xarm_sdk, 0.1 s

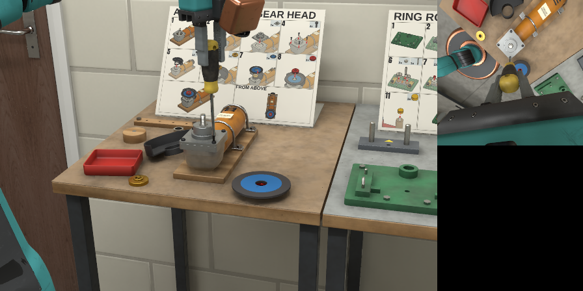R 332 -279 257, -1 0 -100, 71 -71 -1, 31. Camera -780 -347 532, 92 5 -38, 4 -100 -3
arm.set_servo_cartesian([332.1, -278.8, 256.9, -179.6, 0.3, 45.1])
arm.set_gripper_position(239)

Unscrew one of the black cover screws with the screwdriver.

arm.set_servo_cartesian([332.8, -277.9, 254.9, -180.1, 0.0, 79.6])
arm.set_gripper_position(167)
